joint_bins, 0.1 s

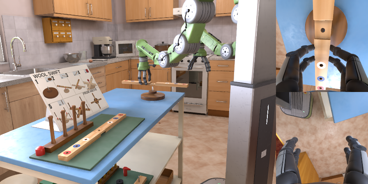R joints 11 -25 84 60 108 164 82, 455 -264 978, 1 3 -100, 97 23 2, 126, tips 18 -74 147, 18 74 147, -18 74 147, -18 -74 147. L joints -7 27 21 61 134 135 78, 616 111 909, 4 -9 -100, -50 86 -10, 33, tips 18 24 145, 18 -25 145, -18 -25 145, -18 24 145. Torso joints 740. Base. Camera -664 1077 1209, 80 -56 -22, -58 -81 -3

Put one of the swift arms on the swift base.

128 128 128 128 128 128 128 255 128 128 128 128 128 128 128 128 128 128 128 128 128 130 128 125 126 130 128 37 128 128 128 128 128 128 128 128 128 128 128 128 128 128 128 128
